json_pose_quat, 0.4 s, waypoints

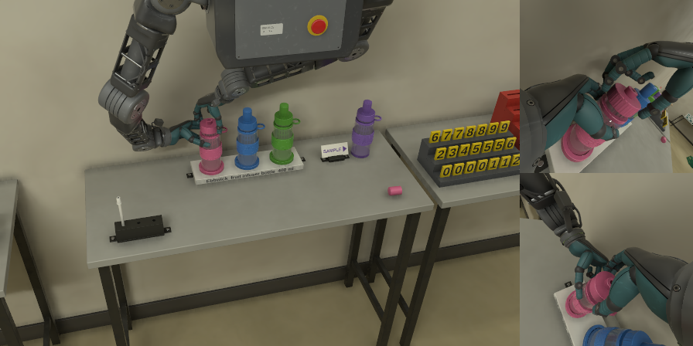R 321 132 199, 2 -1 -100, 81 58 1, 72, tips 15 3 125, 24 90 126, 7 90 126, -10 40 66. L 325 133 146, -37 -88 -31, -92 39 0, 60, tips 15 -9 125, 24 -84 125, 7 -84 125, -10 -42 57. Base. Camera -1210 346 1213, 76 -19 -62, -23 -97 1
{"right": {"position": [0.321, 0.132, 0.199], "rotation": [0.010, 0.456, 0.890, 0.000], "gripper": 0.072, "thumb": [0.015, 0.003, 0.125], "index": [0.024, 0.090, 0.126], "middle": [0.007, 0.090, 0.126], "ring": [-0.010, 0.040, 0.066]}, "left": {"position": [0.325, 0.133, 0.146], "rotation": [0.490, 0.448, -0.673, 0.325], "gripper": 0.060, "thumb": [0.015, -0.009, 0.125], "index": [0.024, -0.084, 0.125], "middle": [0.007, -0.084, 0.125], "ring": [-0.010, -0.042, 0.057]}, "base": [0.000, 0.000, 0.000]}

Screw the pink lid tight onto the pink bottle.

{"right": {"position": [0.321, 0.130, 0.199], "rotation": [0.002, 0.088, 0.996, 0.006], "gripper": 0.070, "thumb": [0.015, 0.005, 0.125], "index": [0.024, 0.088, 0.126], "middle": [0.007, 0.088, 0.126], "ring": [-0.010, 0.040, 0.065]}, "left": {"gripper": 0.045, "thumb": [0.018, -0.050, 0.114], "index": [0.022, -0.062, 0.122], "middle": [0.005, -0.064, 0.120], "ring": [-0.010, -0.043, 0.057]}}
